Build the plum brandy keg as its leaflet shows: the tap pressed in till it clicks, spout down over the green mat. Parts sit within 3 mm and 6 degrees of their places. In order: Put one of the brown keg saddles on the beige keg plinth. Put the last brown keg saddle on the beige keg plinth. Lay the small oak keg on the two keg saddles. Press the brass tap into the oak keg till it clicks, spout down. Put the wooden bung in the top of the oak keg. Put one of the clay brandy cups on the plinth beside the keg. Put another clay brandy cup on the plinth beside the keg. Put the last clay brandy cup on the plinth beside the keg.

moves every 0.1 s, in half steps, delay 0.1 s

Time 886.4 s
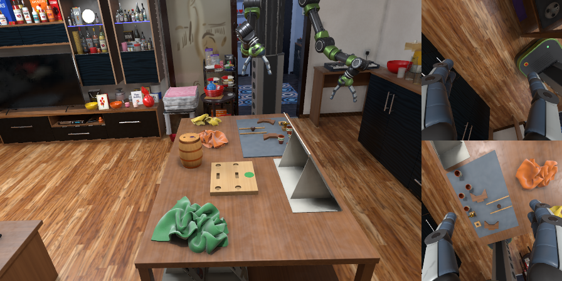C526 R560587632497598481404503529126t500426646i512573647m488573647e562570724 L713652688501600495421504562126t500574645i512427647m488427647e701575759

hold
hold
hold
hold
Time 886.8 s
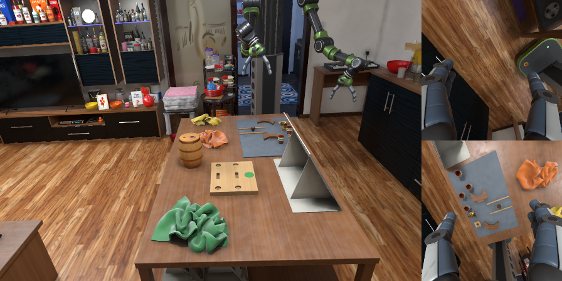C526 R560587631497598481404502528126t500426646i512573647m488573647e561570724 L713652688501600495421504561126t500574645i512427647m488427647e699575760

hold
hold
R500500503 L500500503
R500506503e500506497 L500506503e502502493
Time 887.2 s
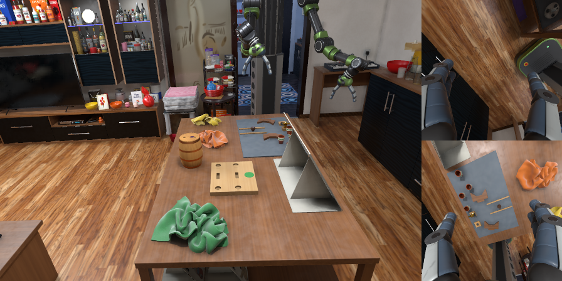C526 R560587631497598481404502528126t500426646i512573647m488573647e561570724 L713652688501600495421504561126t500574645i512427647m488427647e699575760

R503516503e500514497 L501514502e502512493
R503526503e500526497 L501526502e502524496
R503534503e500534497 L501534502e502534496
R500542503e500542497 L500544503e502542496
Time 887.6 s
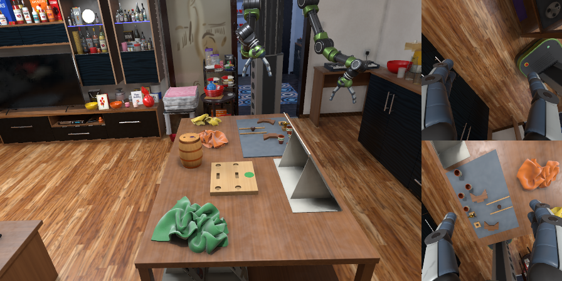C526 R560591631497598481404502528126t500426646i512573647m488573647e561572724 L713655688501600495421504561126t500574645i512427647m488427647e699577760

R500550503e500548497 L500552503e502546493
R500560503e502552499 L501562504e504546492
R500560503e502552499 L500560503e504546492
R501558502e502552499 L501558504e502546493
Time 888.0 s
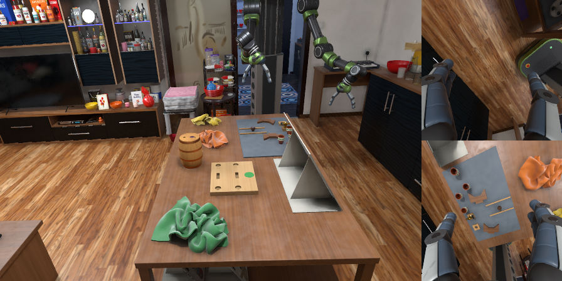C526 R560600631497598481404502528126t500426646i512573647m488573647e561580724 L713665688501600495421504561126t500574645i512427647m488427647e699585760

R501552502e500550497 L500552503e502548493
R501550504e500550497 L500552503e501548494
R501550504e500550497 L500552503e502548493
R501548504e500550497 L500550503e502548496
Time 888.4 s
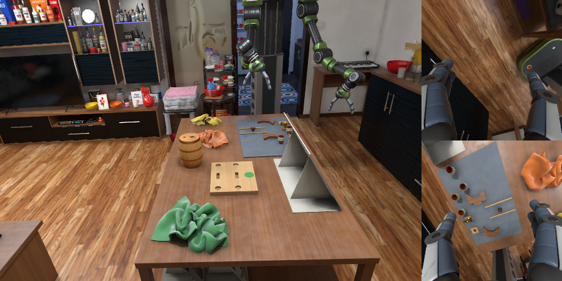C526 R560609631497598481404502528126t500426646i512573647m488573647e561589724 L713675688501600495421504561126t500574645i512427647m488427647e699594760

R501550502e500550497 L501550502e502548493
R501550502e500550497 L501548502e502550496
R501552502e500552497 L501552502e502550496
R500554503e500552497 L500554503e502550496
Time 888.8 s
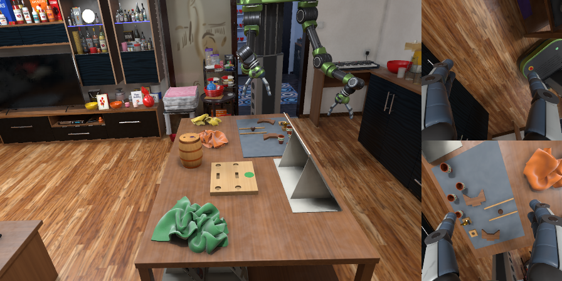C526 R560618631497598481404502528126t500426646i512573647m488573647e561599724 L713683688501600495421504561126t500574645i512427647m488427647e699603760

R500552503e500552497 L500554503e502550496
R500550503e500552497 L500550503e502550496
R501550504e500552497 L500550503e502550496
R503550503e500550497 L500550503e502550496
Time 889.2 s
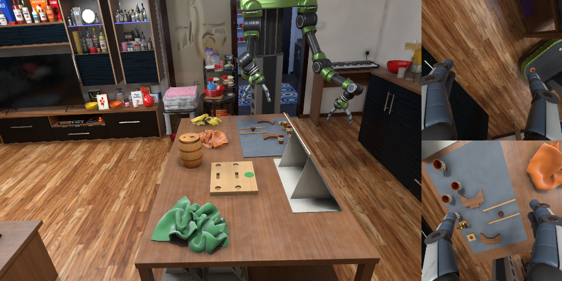C526 R560628631497598481404502528126t500426646i512573647m488573647e561608724 L713693688501600495421504561126t500574645i512427647m488427647e699612760

R503550503e500550497 L500550503e502550496
R501550502e500550497 L501552502e502548496
R500552503e500550497 L501554502e502548493
R500550503e500550497 L501550502e502548496
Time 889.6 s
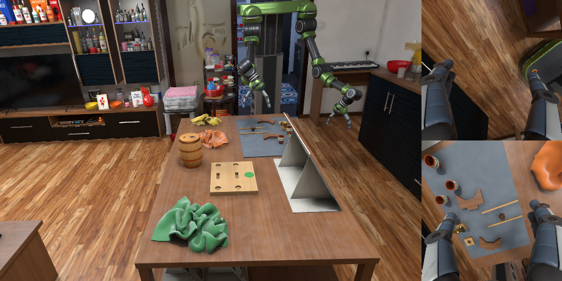C526 R560637631497598481404502528126t500426646i512573647m488573647e561617724 L713702688501600495421504561126t500574645i512427647m488427647e699621760

R500550503e500550497 L500550503e502550496
R500550503e500550497 L500550503e502550496
R500550503e500550497 L500552503e502550496
R501552502e500552497 L500552503e502550496
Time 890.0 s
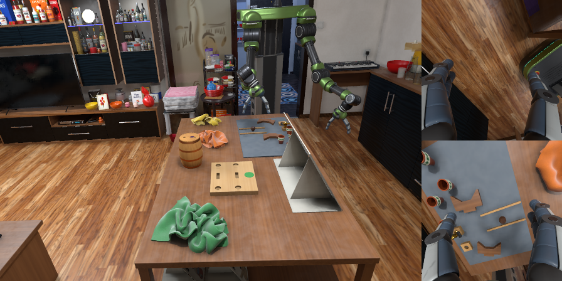C526 R560646631497598481404502528126t500426646i512573647m488573647e561626724 L713711688501600495421504561126t500574645i512427647m488427647e699630760

R501552502e500552497 L501552502e502550496
R501550502e500552497 L500550503e502552496
R500550503e500552497 L501550502e502550496
R500550503e500552497 L500550503e502550496
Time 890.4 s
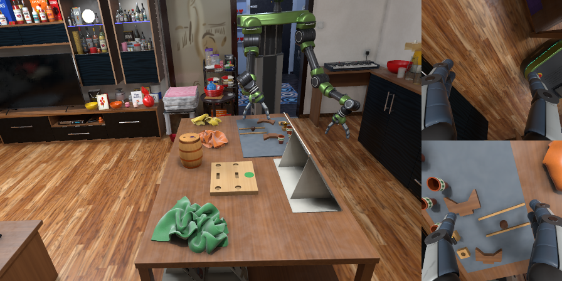C526 R560655631497598481404502528126t500426646i512573647m488573647e561635724 L713720688501600495421504561126t500574645i512427647m488427647e699639760

R500550503e500550497 L500552503e502550496
R501546502e500550497 L500548503e500550497
R501540502e501548494 L501540502e500552500
R501530502e501538494 L501530502e502542499
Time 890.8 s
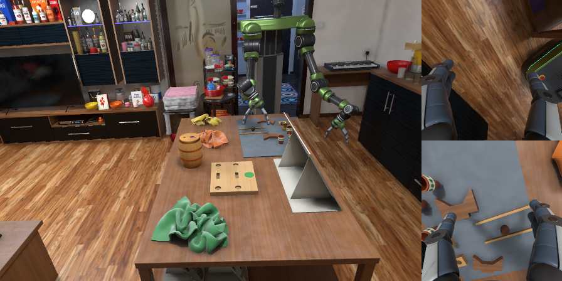C526 R560663631497598481404502528126t500426646i512573647m488573647e561644724 L713729688501600495421504561126t500574645i512427647m488427647e699649760

R500520503e499526496 L501520502e500528497
L500510503
hold
hold
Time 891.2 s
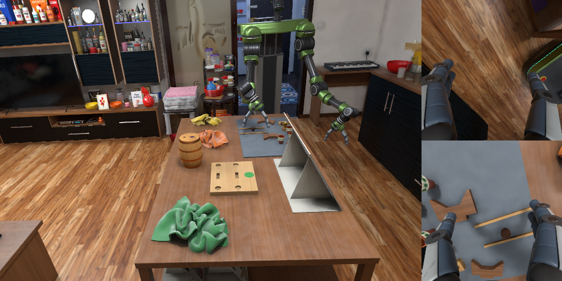C526 R560667631497598481404502528126t500426646i512573647m488573647e561650724 L713732688501600495421504561126t500574645i512427647m488427647e699655760

R503500503
hold
hold
R513496494503498500500
R528492484507496499500
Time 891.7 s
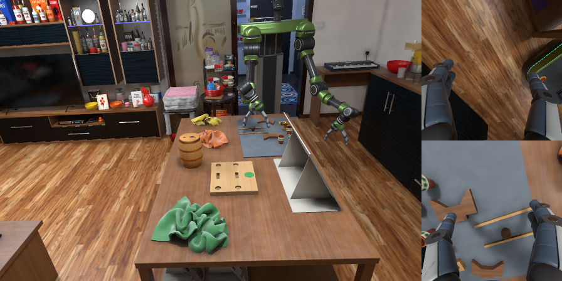C526 R560667631497598481404502528126t500426646i512573647m488573647e561650724 L713732688501600495421504561126t500574645i512427647m488427647e699655760

R554488468512492498500
R574486457519488497500
R588486450522484498500
R591490447524484498500
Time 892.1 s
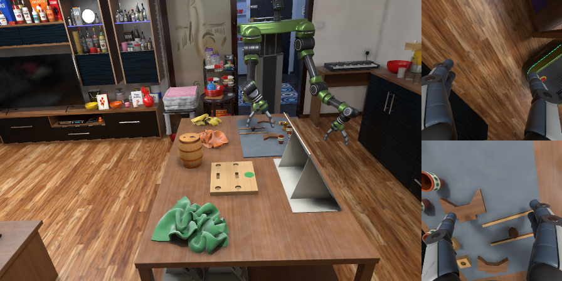C526 R567666627498599487403502525126t500426646i512573647m488573647e563644717 L713732688501600495421504561126t500574645i512427647m488427647e699655760

R582506455524484498500
R566522466522486498500
R541532484516490497500
R520532496
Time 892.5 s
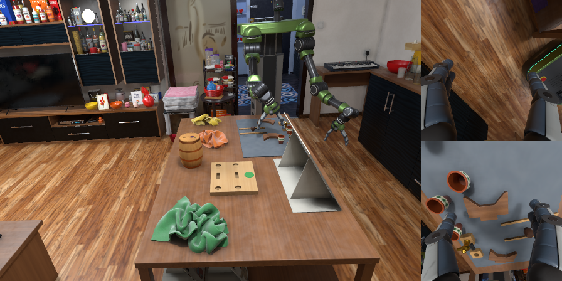C526 R582667619500600502401500515126t500426646i512573647m488573647e569629705 L713732688501600495421504561126t500574645i512427647m488427647e699655760

R504524502
R500516503
hold
hold
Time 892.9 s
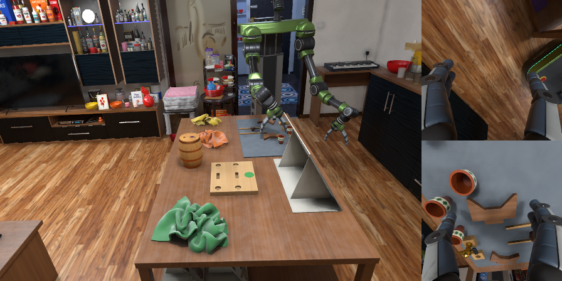C526 R584671618501600506401500513126t500426646i512573647m488573647e570626703 L713732688501600495421504561126t500574645i512427647m488427647e699655760

hold
hold
R499510506
R499524506
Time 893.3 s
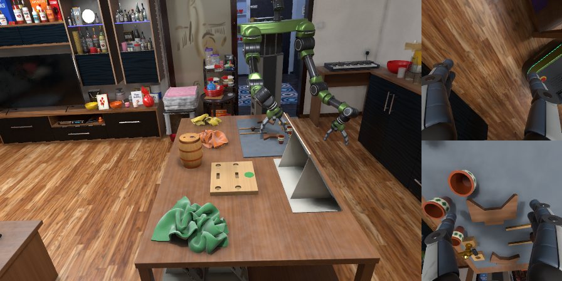C526 R584672618501600506401500513126t500426646i512573647m488573647e570627703 L713732688501600495421504561126t500574645i512427647m488427647e699655760

R499540506499498498500
R499546506
R499542506
R501532504498500501500
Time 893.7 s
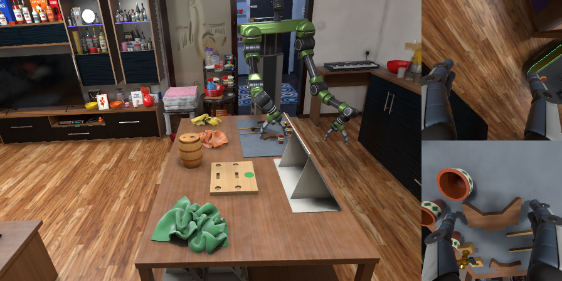C526 R584679618501600505401501512126t500426646i512573647m488573647e570628704 L713732688501600495421504561126t500574645i512427647m488427647e699655760

R501520504
R501510504
R501504504
hold
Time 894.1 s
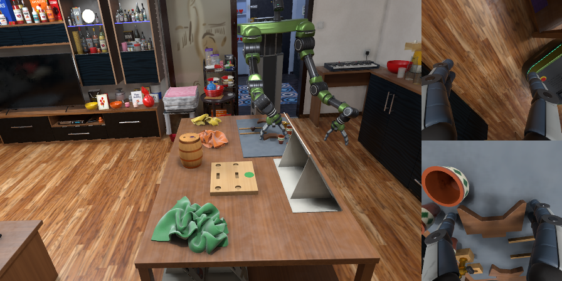C526 R584682619501600505401500512126t500426646i512573647m488573647e570629705 L713732688501600495421504561126t500574645i512427647m488427647e699655760

hold
Rt500508500i500492500m500492500
Rt500512500i500488500m500488500
R500490503t500511500i500489500m500489500 L493494495500498500500
R500476503t500506501i500495501m500497500 L480484485500496500500
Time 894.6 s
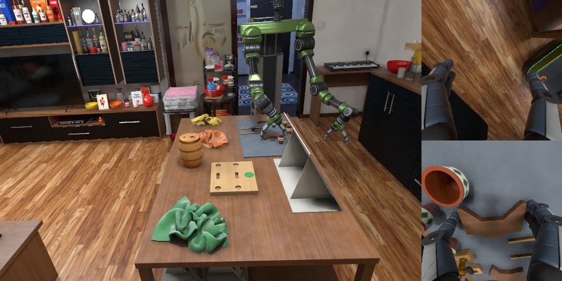C526 R584682619501600505401500513112t500435646i512565647m488563647e570629705 L713732688501600495421504561126t500574645i512427647m488427647e699655760

R497454503499500498500t500518503i500487503m500486503 L462468470500492503500
R490428503496498498500t500533502i500476503m500475503 L439450455500490503500
R474412506487496500500t500537500i500471502m500469502 L423436442501486504500
R452406508477492501500t500538499i500470501m500468501 L411424436499484506500
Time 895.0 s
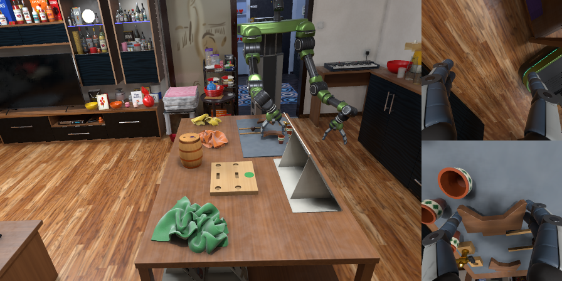C526 R583674619501600503401501512106t500439647i512562647m488562647e570629705 L706727683500600495418503557126t500574645i512427647m488427647e698654758

R429412512467492501500i500469501 L408418436499484506500
R416422515463492502500 L408412439499484506500
R409432519460492505500m500467501 L407408442499484506500
R409442521458492506500 L407404447501486507500
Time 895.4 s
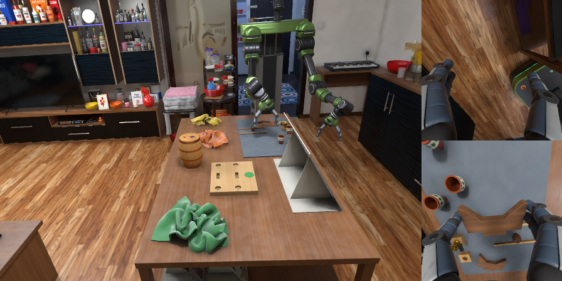C526 R571660620500599484400502507105t500440647i512562647m488562647e565635709 L691713671498600495413501549126t500574645i512427647m488427647e693650751

R410448523458494506500 L409404453502486506500
R411452525458496506500 L410400458502488506500
R414454525458496506500 L410400463502488506500
R418458524461498506500 L406398469502488506500
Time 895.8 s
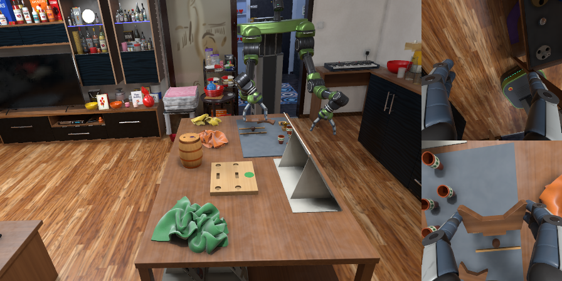C526 R556651623498592460400500504105t500440647i512562647m488562647e558643717 L675696663495600496409497542126t500574645i512427647m488427647e687644745

R431464521465498505500 L403400477502490506500
R447472518474498506500 L396404488503492503500
R467482514483498504500 L389416501504496502500
R484490508 L381428513504498499500
